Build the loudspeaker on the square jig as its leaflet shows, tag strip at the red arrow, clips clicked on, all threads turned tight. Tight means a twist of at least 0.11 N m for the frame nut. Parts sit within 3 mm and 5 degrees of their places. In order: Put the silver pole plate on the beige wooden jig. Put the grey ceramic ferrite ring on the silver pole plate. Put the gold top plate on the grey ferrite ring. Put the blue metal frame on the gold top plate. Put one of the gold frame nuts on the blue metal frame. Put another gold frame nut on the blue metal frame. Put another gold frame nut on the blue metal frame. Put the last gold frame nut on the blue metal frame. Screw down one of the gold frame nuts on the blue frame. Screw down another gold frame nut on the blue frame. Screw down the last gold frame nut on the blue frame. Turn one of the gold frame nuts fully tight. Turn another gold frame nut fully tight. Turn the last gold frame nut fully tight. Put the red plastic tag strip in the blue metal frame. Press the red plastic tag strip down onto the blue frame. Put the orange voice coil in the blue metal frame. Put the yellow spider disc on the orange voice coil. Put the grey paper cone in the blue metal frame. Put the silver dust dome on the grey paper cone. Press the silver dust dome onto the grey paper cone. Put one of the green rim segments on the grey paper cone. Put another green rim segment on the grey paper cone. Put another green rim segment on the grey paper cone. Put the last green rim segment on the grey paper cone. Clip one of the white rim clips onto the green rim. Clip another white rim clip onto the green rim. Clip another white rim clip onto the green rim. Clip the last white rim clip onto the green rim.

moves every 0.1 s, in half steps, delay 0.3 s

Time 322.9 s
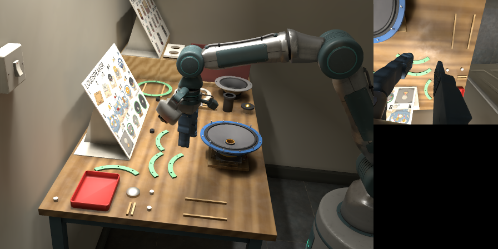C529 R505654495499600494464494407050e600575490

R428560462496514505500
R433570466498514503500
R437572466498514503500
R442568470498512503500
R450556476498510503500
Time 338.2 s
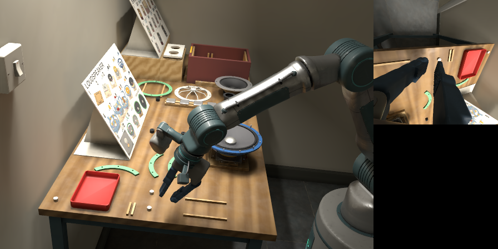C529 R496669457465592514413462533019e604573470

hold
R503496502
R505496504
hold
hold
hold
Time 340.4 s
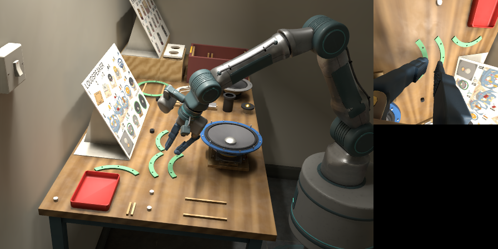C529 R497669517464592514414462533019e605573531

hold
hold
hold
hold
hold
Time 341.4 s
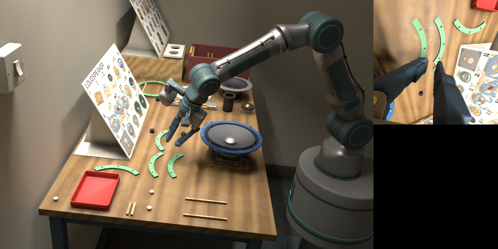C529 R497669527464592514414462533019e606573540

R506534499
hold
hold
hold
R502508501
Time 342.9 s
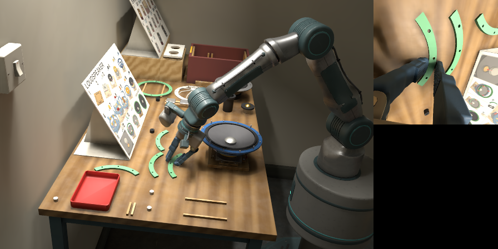C529 R498688526464592514414462534018e599578538

R500504467503498500500
R509504449503492500500
R522506439500486500500
R540504440499482502500
R553504445500478500500
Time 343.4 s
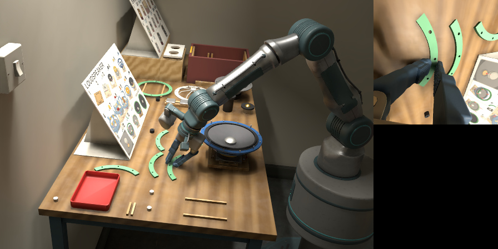C529 R498688522464592514414462533012e598578537

R561504451498474499500
R564502456498472499500
R566502460498470499500
R569502460498466499500
R568502464498464499500
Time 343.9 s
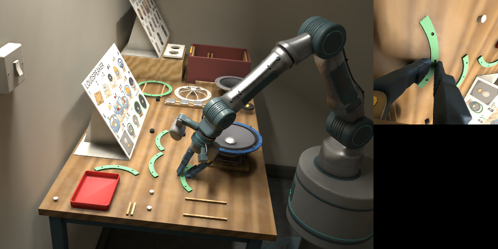C529 R509688507462592506409461515013e605575533

R570502466500464500500
R566502468500464500500
R562502470500464497500
R559502473498464499500
R557502473498462499500
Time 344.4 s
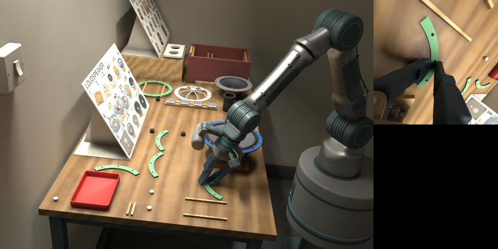C529 R527688497461592494409461486013e616569533

R555504475500462500500
R552504475500464500500
R551504477500464497500
R550504478498462499500
R549504480498462499500
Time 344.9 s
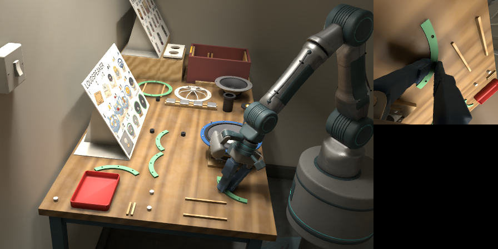C529 R541688489465592482419461456011e624565535

R549504483498462499500
R549504483498464499500
R551504484498464499500
R560504488500464497500
R566504493500466497500
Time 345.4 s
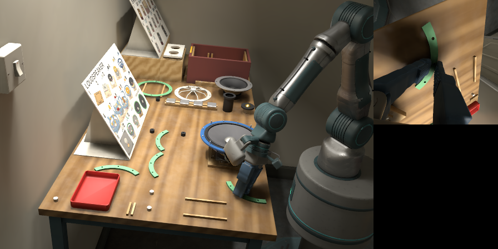C529 R553688484473592471439461431012e629563537

R558504497498472496500
R547504501498482496500
R529504502500492497500
hold
hold
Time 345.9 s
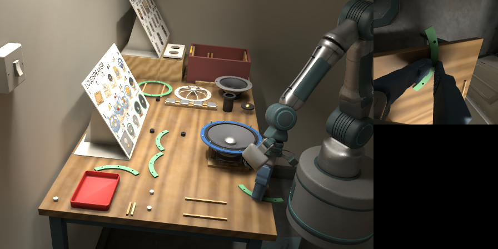C529 R567688482482592465460461417012e634561540

hold
R508504499
R514504498
R513500500
R507498501500500497506
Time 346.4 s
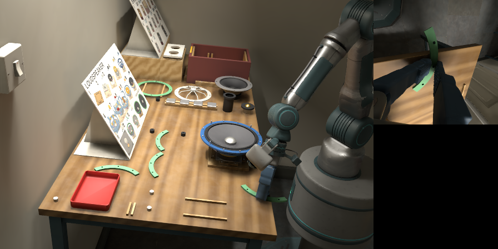C529 R569688482484592465462461416012e636561540

R503498500
hold
R500496500499500502500
R502496501
R502494501
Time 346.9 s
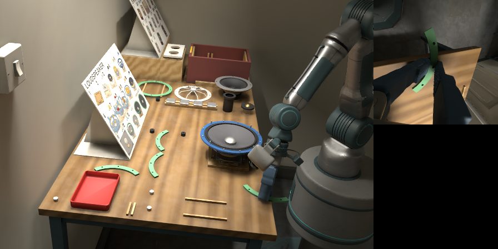C529 R571688482485592465462462416016e637560541

R503490500500500500508
R508482499504494498500
R516482499511488496500
R518486499516482495500
R524494498521476493500
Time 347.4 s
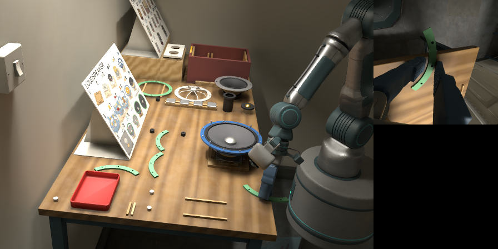C529 R571687482485592465462462416025e638560541

R527498498521474493500
R528500499522474494500
R528500499524474496500
R527500498522474497500
R527502498522474497500
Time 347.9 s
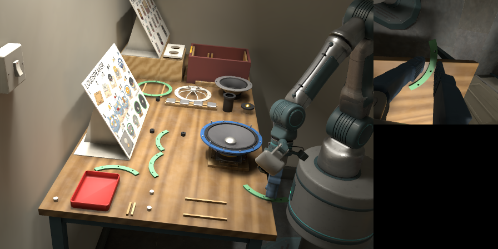C529 R577685481495598479479478405025e638560539

R524500498521476499500
R516500499513486500500
R507498501
hold
hold
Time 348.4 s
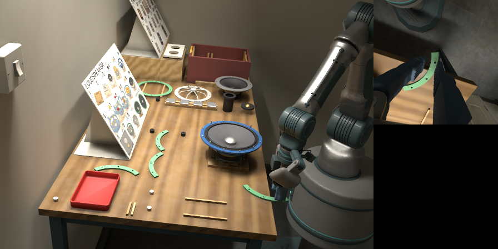C529 R583686481500600499501499400025e636562533

R505504496500492500500
R507510491500486500500
R506514492
R504514498
R503514502
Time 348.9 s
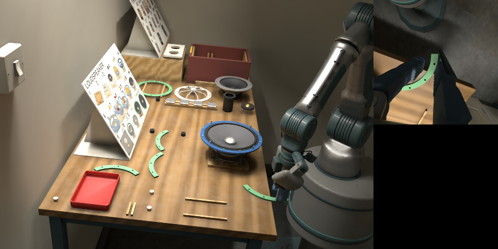C529 R584687480500600500506500400025e636562533

R502514501
R500510503
R502506504
hold
hold
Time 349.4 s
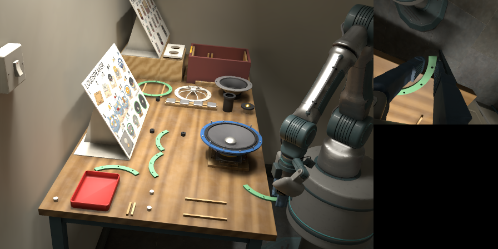C529 R584691479500600500508500400025e634563530

R502498501500500500487
hold
hold
hold
hold
hold
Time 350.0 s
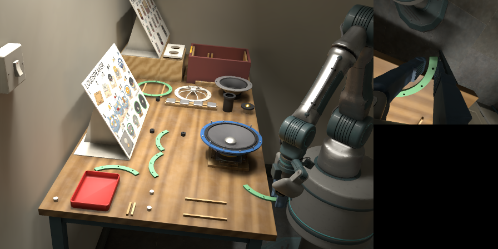C529 R584692480500600500508500400016e634563530

R502496501
R502486501
R502474501
R502470501
R499472502
R482478501
R465484503
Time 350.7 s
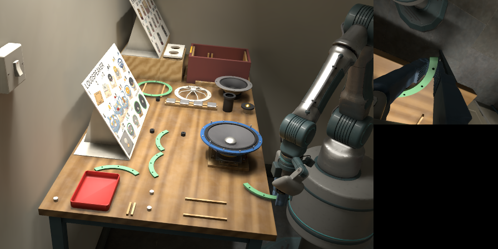C529 R584689480500600500508500400016e635563531

R458488505
R461490505
R478494503
R494496501
R502496501
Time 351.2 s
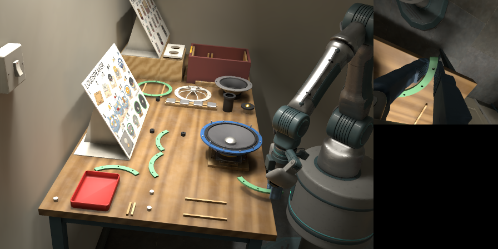C529 R578684481501600500508500400016e633563532

hold
R502494504499498502500
R502472514500490500500
R502448530500480500500
R502428542500472500500
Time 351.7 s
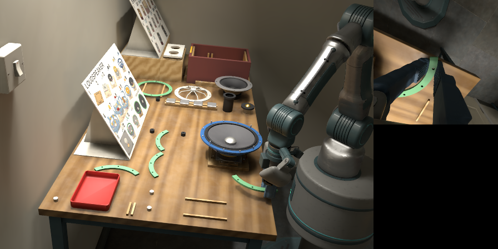C529 R574684481500600500508500400016e632563531

R503420551500466500500
R503424561500460500500
R502436572503452500500
R502458585503444500500
R501480592501438498500
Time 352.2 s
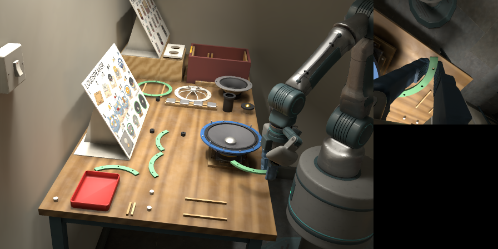C529 R574670489500600499528499404016e641560541

R503500596500434500500
R502510595502434501500
R503516584503444502500
R504514566503456500500
R503508538503474500500
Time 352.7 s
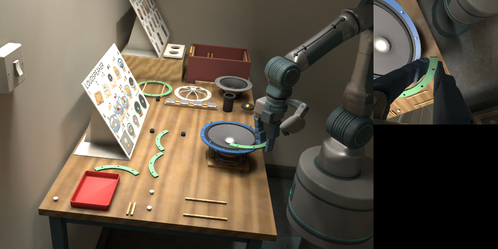C529 R574661512500600498573499432016e652557551

R502502514
hold
hold
hold
R499502502499502502500
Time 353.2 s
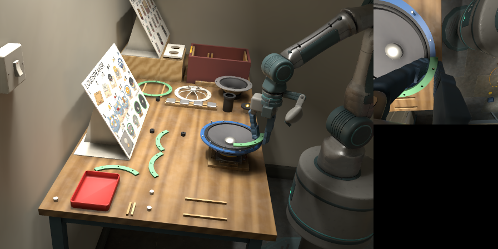C529 R575664526500600500591500459016e655557553

R499504502
R499504502500502500500
R500504500
R502504501
R502504501500498500500
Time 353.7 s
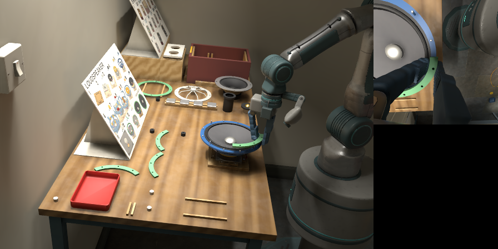C529 R574665527500600500591500459016e655557553

R502502501501496498500
R500502503502494497500
R500500503504496495500
R503498502505498494500
R503498502506498495500
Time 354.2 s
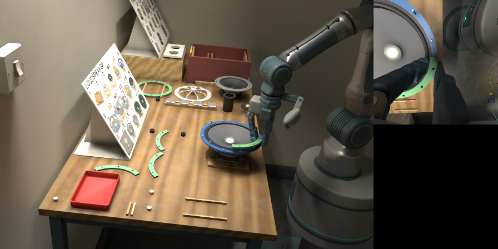C529 R574666527500600500592500460016e653557553

R502498501506500495500
hold
hold
R503498500
hold
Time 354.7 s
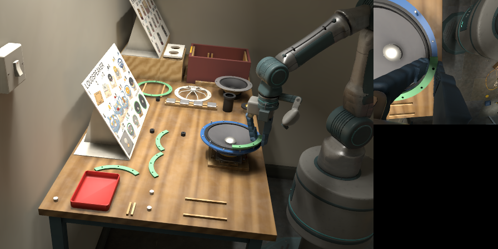C529 R574666527505600505592497461016e650558551

hold
hold
R502498501500500500510
R502498501500500500504
hold
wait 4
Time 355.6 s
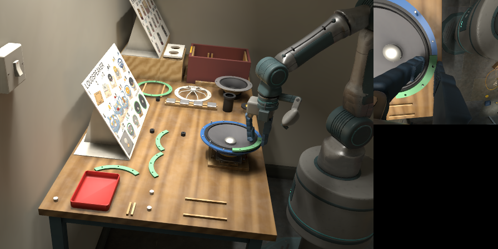C529 R574666527505600505592497461022e650558551

hold
R503498500
R503496500
R506490499
R506476499
R504466501
R502472501
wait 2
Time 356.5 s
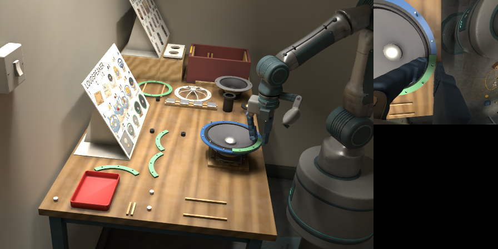C529 R574664527505600505592497461020e651557552

hold
R477488500497524498497
R450480496496552495497
R425482495495570494497
R417486493492580494500
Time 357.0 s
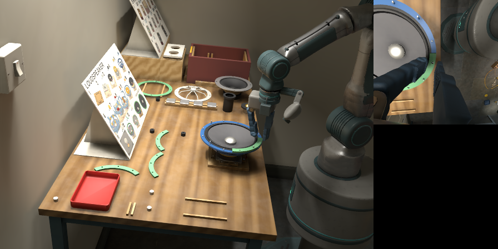C529 R574661527505600505592497461020e652557552

R412490495491584495500
R412494495491584498500
R411496494490584500500
R411498494490584503500
R411498494492586504500
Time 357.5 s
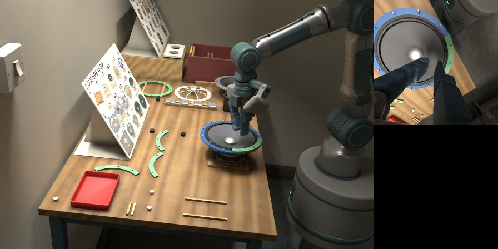C529 R554657526511599493550488414017e634560549

R410498495491586505500
R407498496491584508500
R407496496493584509500
R407496496494584511500
R407498499496586512500
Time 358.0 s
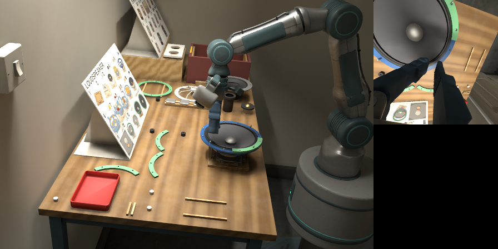C529 R529657524499598479473480406017e620565549

R406502500496586512500
R408508501497584513500
R413528501500580513500
R419550500503574512500
R434572500504560511500
